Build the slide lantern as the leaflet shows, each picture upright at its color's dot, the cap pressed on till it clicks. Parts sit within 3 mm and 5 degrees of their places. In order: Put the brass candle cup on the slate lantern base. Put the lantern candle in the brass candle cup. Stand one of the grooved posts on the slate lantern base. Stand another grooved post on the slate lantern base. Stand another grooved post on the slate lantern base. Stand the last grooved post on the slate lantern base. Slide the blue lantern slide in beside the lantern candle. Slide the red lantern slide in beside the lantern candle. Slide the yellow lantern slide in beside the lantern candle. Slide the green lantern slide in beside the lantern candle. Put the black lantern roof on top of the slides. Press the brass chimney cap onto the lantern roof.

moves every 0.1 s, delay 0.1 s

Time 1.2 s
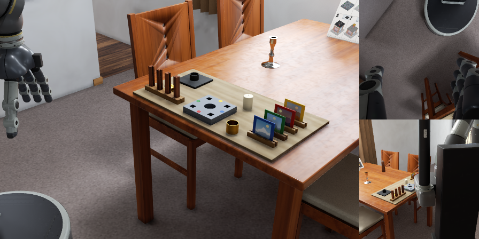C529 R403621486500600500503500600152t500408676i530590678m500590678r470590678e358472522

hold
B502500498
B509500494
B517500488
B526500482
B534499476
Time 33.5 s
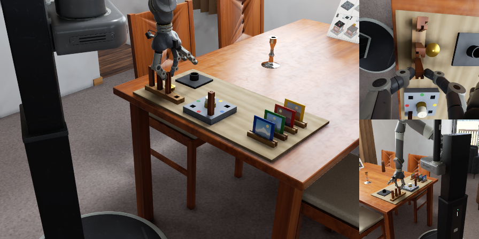C529 R488658634505600504572494570016t500480676i530624657m500520678r470625656e470493614

Rt500505498i500497503m500491497r500496504
R500498500t500510496i500494505m500483493r500493506
R500494500t500512494i500493506m500480491r500493506
R500487500t500513495i500492506m500480492r500492506
R500477499i500492506r500492506
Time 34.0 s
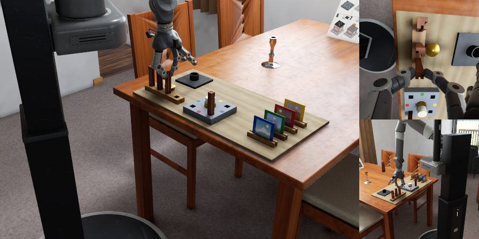C529 R488657634504600504572495570012t500482675i530620661m500518677r470620661e470492613

R504473495i500492506r500492506
R510478486i500492505r500492505
R518487475i500492505r500492505
R526495464i500492505r500492505
R531499456i500492505r500492505
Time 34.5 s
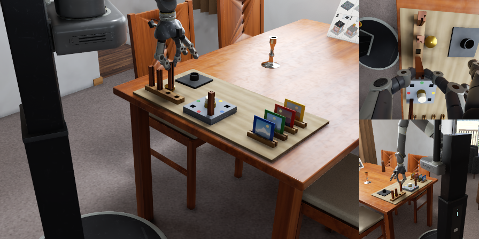C529 R493645628504600504571494570012t500482675i530608669m500517677r470608669e470482605

R532500454500501500500i500492505r500492504
R530502457i500492504
R524506464
R518509475r500496502
R509510487i500497501
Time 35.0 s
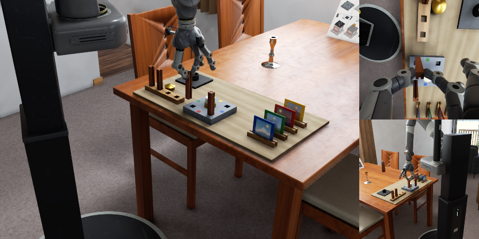C529 R510646606504600504572494569012t500482675i530597675m500517677r470598675e488481589

R503508495
hold
hold
hold
R499501500500501500500
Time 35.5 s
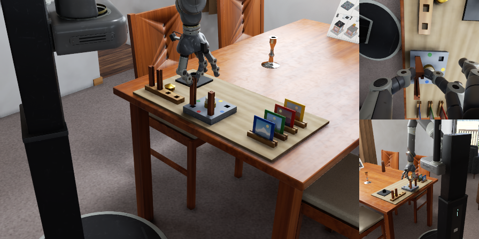C529 R512650602504600504572494569012t500482675i530594676m500517677r470595676e493484587

R499503500500501499500
R499503499
R499503499500500499500
R499504500
R500505500
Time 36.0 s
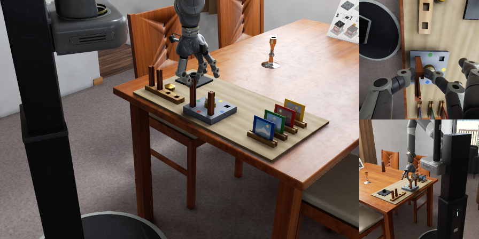C529 R512651602505600504573493568012t500482675i530594676m500517677r470595676e493485588

R500505500
R500504500
hold
hold
hold
R500501499
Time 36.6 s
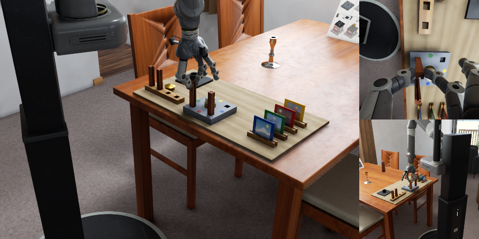C529 R512653602505600504573493568012t500482675i530594676m500517677r470595676e494487589

R500503500
R499505500
R499507500t500510497m500486495
R500506500t500503499m500495499
R500503500t500499500m500501500
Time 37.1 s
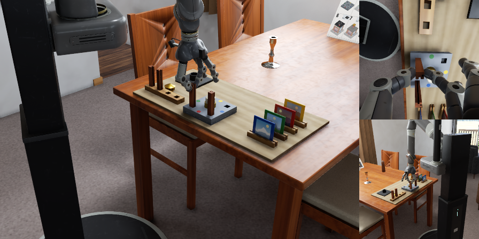C529 R512656602505600504573493568012t500482676i530594676m500518677r470595676e496489589

Rt500498500m500502500
Rt500496500m500503500
R500501500t500496500m500504500
Rt500493500i500514493m500505500r500515492
Rt500495500i500517491m500503500r500517491
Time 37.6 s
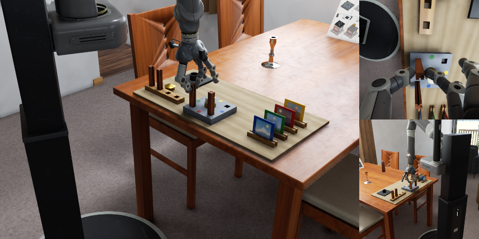C529 R512656602505600504573493568020t500478676i530594676m500522678r470595676e496489590

Ri500517491r500517490
R500498500i500516489r500515490
R500494500t500499500i500514489r500512491
R500487500i500511491r500511491
R499477500
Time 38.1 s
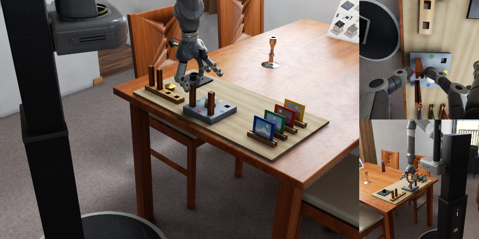C529 R512654602505600504573493568027t500474676i530619661m500524678r470620661e496488589

R495474505t500499500m500501500
R490479514i500502499r500503497
R482487525t500499500
R474495536m500501500r500504496
R468499543500499501500
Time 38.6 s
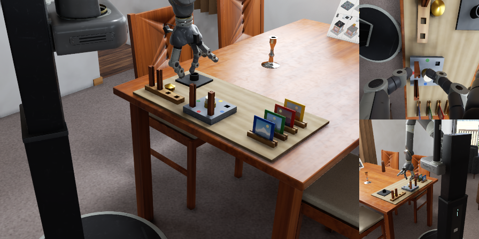C529 R505644610505600504573493568029t500473676i530624657m500525678r470622660e484479591

R466500546
R466500546i500502498
R466500545500499500500
R469502542
R474506535i500503497
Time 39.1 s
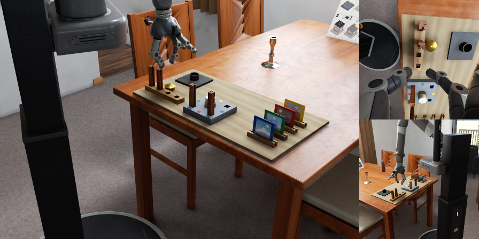C529 R484644637505600504572494569029t500473676i530623659m500526678r470622660e460482609

R481509525e479512519
R490510513
R497508504500499500500
R500504500
hold
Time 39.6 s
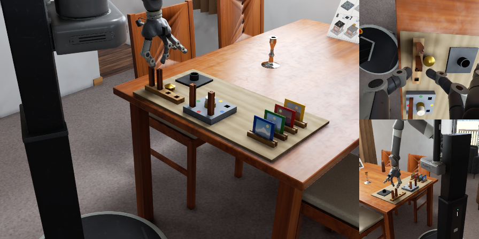C529 R478649644504600504571494570029t500473676i530622659m500526678r470622660e454486615

hold
R501503499
R503508499t500504500i500502498m500496500r500503497
R503516499t500505500m500495500
R502520499t500505500
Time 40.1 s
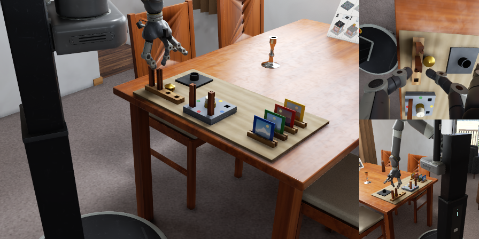C529 R479651644504600504571494570027t500474676i530622659m500524678r470622660e455488616

R501517499t500505500m500495500
R500510500t500505500m500495500
R500504500t500505500m500495500
Rt500505500m500495500
Rt500503499m500495498r500503497
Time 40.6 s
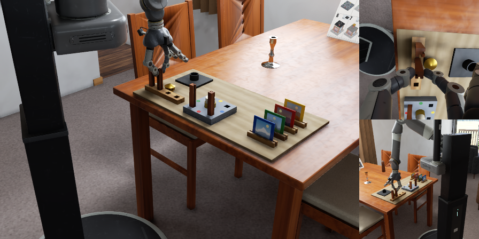C529 R480658644504600504571494570015t500480676i530621660m500518679r470621660e459494619

Rt500507497i500499500m500488495r500500499
Rt500511495i500496504m500480491r500496503
R500497500t500512494i500493506m500480491r500494505
R500491500t500513495i500493505m500480492r500494504
R500478499i500493505r500496503
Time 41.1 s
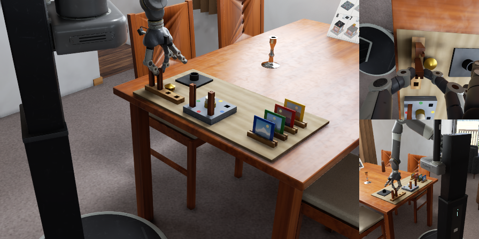C529 R480657644504600504571494570012t500481675i530616665m500517677r470613667e459493619

R502466498500501500500i500493505r500496503
R508458493500506500500i500493505r500494504
R517458488500513501500r500497502
R531467479500522501500i500498501
R542479472499529500500i500501499r500499500
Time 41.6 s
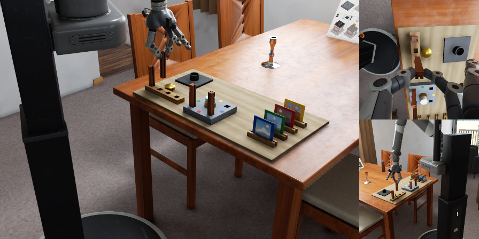C529 R485637640505600504581494559012t500482675i530606671m500517678r470607671e453479609

R547490468499533500500
R549496468499534500500
R549500467499534500500r500495503
R549501466500535500500
R548502466500535500500r500494503
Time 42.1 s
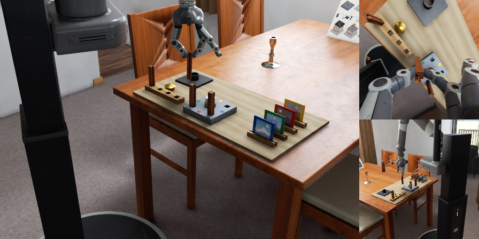C529 R512633622505600500600495498012t500482675i530603673m500517678r470604672e461478605

R548504467499534499500e520518507
R548514467499534499500e526526510
R546524469500532499500r500497501e533533510
R538531474500526499500
R527531481500519499500r500497501
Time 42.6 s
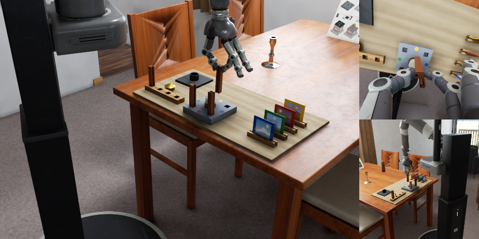C529 R539641605504600496578494438012t500482675i530603673m500517678r470598675e476490609

R514522490500510499500
R504511497500503499500
R500504500
hold
hold
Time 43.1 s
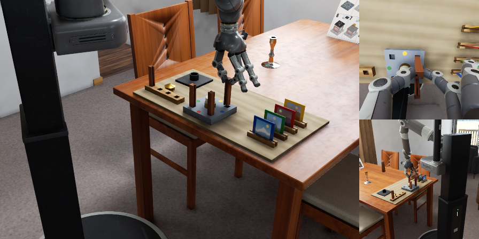C529 R545650601504600495569494428012t500482675i530603673m500517678r470595676e484500611

R500501501
R500502501
R500503501499499499500
R500503500
R500504500
R500505500
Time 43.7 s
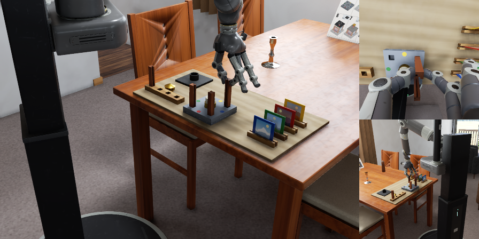C529 R545651602505600494570493429012t500482675i530603673m500517678r470595676e484502612

R500505500
R500504500
R500502500
hold
hold
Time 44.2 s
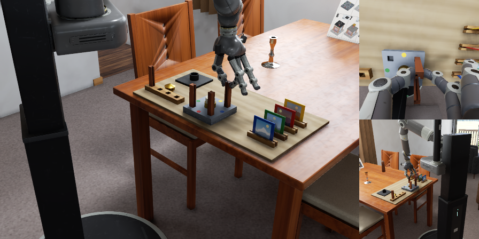C529 R545653602505600494570493429012t500482675i530603673m500517678r470595676e485503612

R500503500
R500506500t500509497i500504498m500484494r500499500
R501506500t500503499i500501499m500495498
R501506500t500499500i500499500m500501500r500501500
Rt500498500i500499501m500502500r500501500
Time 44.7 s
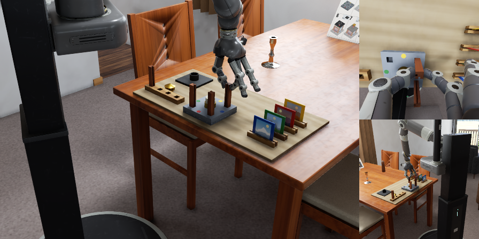C529 R545656602505600494570493429014t500481676i530604673m500518678r470595676e487505612

Rt500497500m500503500
Rt500496500m500504500
Rt500494500i500510493m500505500r500514492
Ri500511492r500519489
Ri500517487r500523485
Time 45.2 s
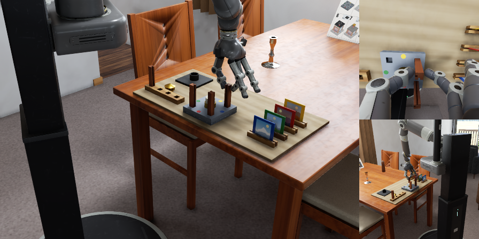C529 R545656602505600494570493429023t500476676i530607671m500523678r470601673e487505612

Ri500512491r500517488
R500498499i500510492r500511492
R500494499r500506495
R499487500
R499477501499501500500i500501499r500501499
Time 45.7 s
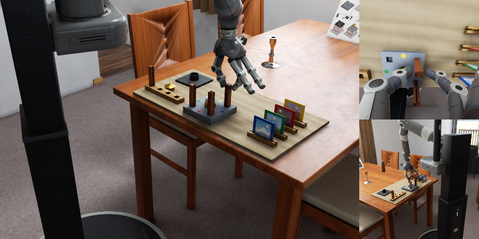C529 R545654602505600495570493429027t500473676i530624658m500524678r470623658e486504612

R494474504t500499500m500501500
R485480511500500501500r500501499
R474489518i500502498
R464496526
R456499532500500500500
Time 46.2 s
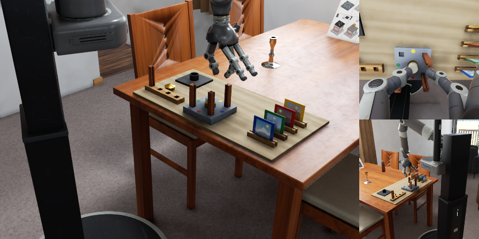C529 R536644608504600494569493428029t500473676i530623659m500525678r470624657e476496613

R452500534
R453500534
R453500533
R453500533e459499511
R453500534501500501500e459501510
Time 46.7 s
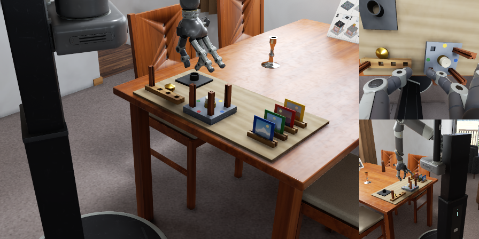C529 R509644626505600494569493428029t500473676i530623659m500525678r470624657e455492619

R453500533
R454500533
R453500533
R454500533
R459502530501501500500
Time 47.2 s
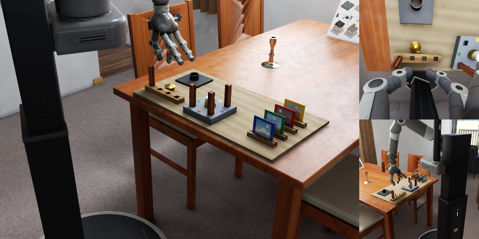C529 R480644646504600495569493428029t500473676i530623659m500525678r470624657e426494623

R468506523
R480509515
R491510506
R498508502
R500504500
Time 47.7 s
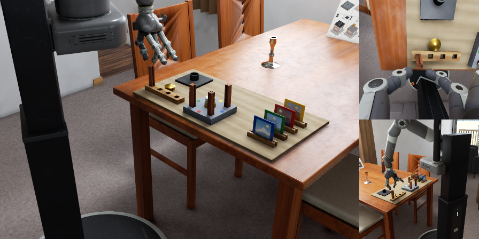C529 R470648653504600495568494427029t500473676i530623659m500525678r470624657e419498624

hold
hold
hold
R502503499
R503508499t500504500i500502498m500496500
R503515499t500505500m500495500
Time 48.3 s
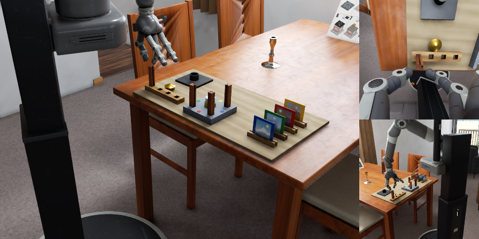C529 R470649652504600496568494427029t500473676i530623659m500525678r470624657e420499625

R502520500m500495500
R501517500t500505500m500495500
R501511500t500505500m500495500
R500505499t500505500m500495500
Rt500505500m500495500
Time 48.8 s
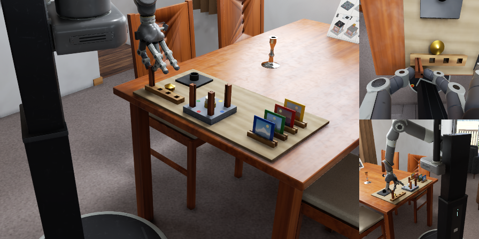C529 R471658652504600496568494427016t500479676i530622660m500518678r470624657e423505629

Rt500504498i500502498m500493497r500499502
R500500500t500508496i500498501m500485493r500494505
R500499500t500512494i500494505m500479490r500493506
R500495500i500492506r500490508
R500489500t500513495i500494505r500493505
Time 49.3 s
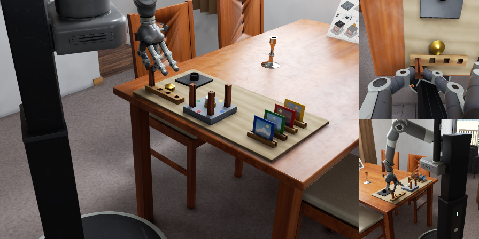C529 R471658652504600496568494427012t500481675i530617664m500516677r470618663e423505629

R501479499i500495503r500495503
R504473497500503500500i500498501r500498501
R514478491500511500500
R526488484499520500500i500494503r500503498
R538496477499529501500e516506505
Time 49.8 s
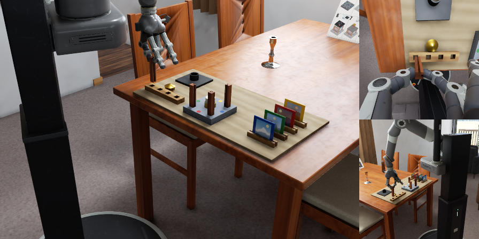C529 R474647651504600496563494422012t500481675i530609669m500516677r470604673e422497624

R546499472500535501500i500493504e523510507
R549500469500538500500i500493504
R549500469500538500500
R549500469500538500500
R549500469500538499500
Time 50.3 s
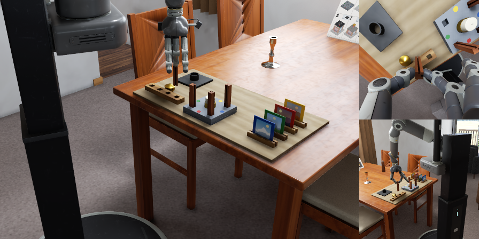C529 R499646636499600494501494400012t500481675i530599675m500516677r470604673e435503628

R548500469500538499500
R546500470500536500500
R539502475500530500500
R530504481500522499500
R516507490500512499500
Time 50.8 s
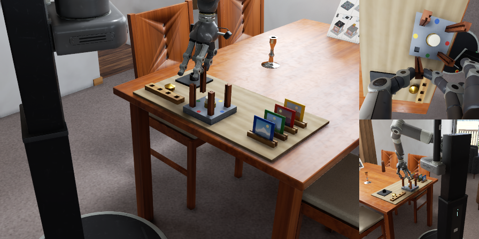C529 R526647620496600496434494425012t500481675i530598675m500516677r470604673e456513630

R505509497500505500500
R501506500
hold
hold
hold
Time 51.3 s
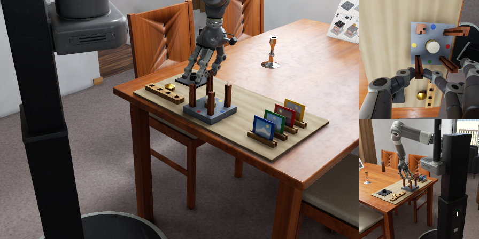C529 R529650618495600496428494431012t500481675i530598675m500516677r470604673e458516631

hold
R500501499
R500502499
R500503499
R500504499
R500505499
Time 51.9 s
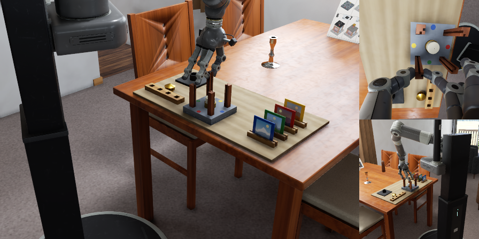C529 R529650618496600496428494431012t500481675i530598675m500516677r470604673e458516631

R500505500
R500504500
R500503500
R500502500
hold
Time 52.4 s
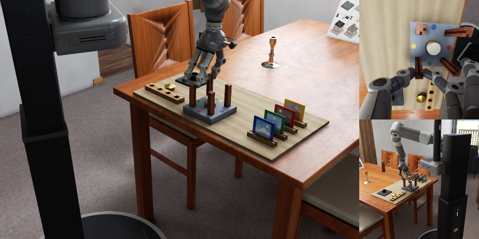C529 R529653618496600496428494431012t500481675i530598675m500516677r470604673e459518631

hold
hold
R500503500
R500506500500500501500t500509497m500485495r500503498
R500507500t500503499m500495498r500501499
R501506500t500499500m500501500r500501500
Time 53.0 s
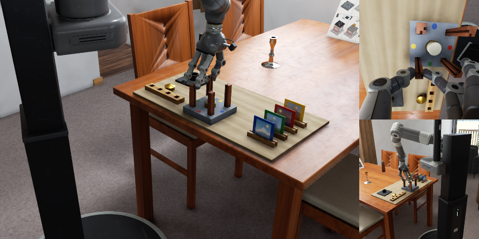C529 R529655618495600496428493431012t500481675i530598675m500516678r470604673e460519631

Rt500498500m500502500
Rt500497500m500503500r500502499
Rt500496500m500504500
Rt500494500i500513492m500505500r500510493
Rt500496500i500516490r500514490
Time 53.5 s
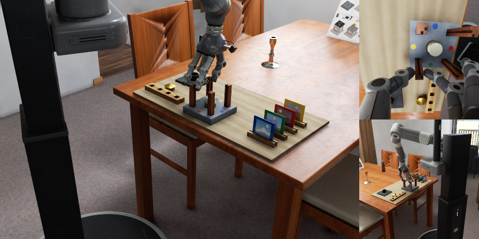C529 R529656618495600496428493431020t500477675i530598675m500521678r470605672e461520632

Ri500516490m500503500r500512491
R500498500t500499500i500516489r500510492
R500494500i500512491r500508493
R500487500i500509493r500507494
R500477499r500505496
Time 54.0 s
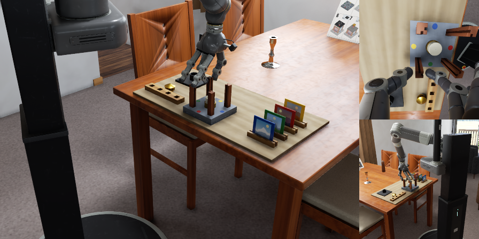C529 R529654618495600496428494431027t500474676i530622660m500524678r470621660e460519631

R503474494t500504500i500502498m500495500e495484496
R509480484r500501499
R516489473m500495500
R523496460t500501500m500498499
R527500452t500505499i500501499m500492498r500498502
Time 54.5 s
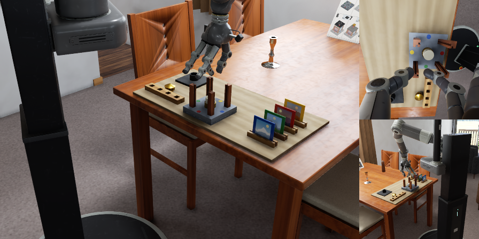C529 R536644607495600496428494431019t500477675i530622659m500519678r470624657e466512627

R528500450499500500500t500501500i500502498m500498500r500500499
R528500450t500505499i500501499m500492498r500497503
R528500450499500500500t500500501i500503497m500503501r500500499
R529500449i500504496r500504496e537507478
R529500449r500504496e535510478
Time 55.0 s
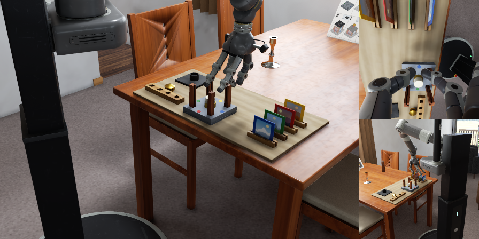C529 R551644582494600495428492431011t500480675i530621660m500515677r470621660e483513619

R528502450499500500500i500505496r500505496e535510475
R527506451e535512472
R524513456e532517474
R519521466500500500500i500501499r500501499
R512523478
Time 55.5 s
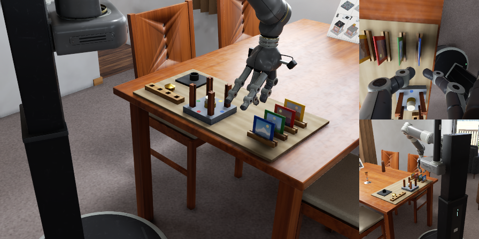C529 R566649556493600494428491431016t500479676i530625656m500518678r470625657e503520605

R506516490
R502508498
R500503501
hold
hold
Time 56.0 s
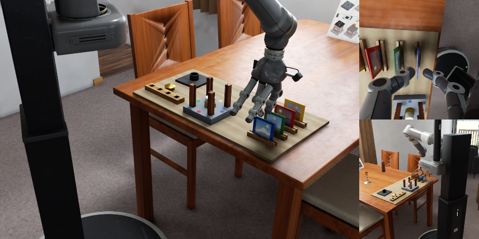C529 R569655552493600494428491431016t500479676i530625657m500518678r470625657e509526601

hold
R500503498
R501508497t500505500m500497501
R501516498m500496501
R501520499t500506500m500495500
R500517500t500506500m500494500
